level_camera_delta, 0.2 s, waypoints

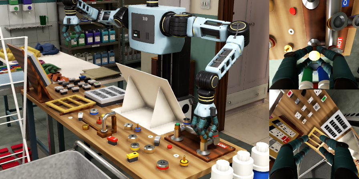R -362 329 1989, 0 100 0, 99 0 -16, 27, tips 19 -22 131, 19 22 131, -19 22 131, -19 -22 131. L 271 586 1246, 0 100 0, 85 0 53, 7, tips 19 13 130, 19 -11 130, -19 -13 130, -19 14 130. Base. Camera 684, 0 31 95, 100 1 0

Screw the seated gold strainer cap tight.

R500500501500500500499t500500500i500500500m500500500r500500500 L501500500500548500493t500494498i500509496m500511495r500490496 B500500500
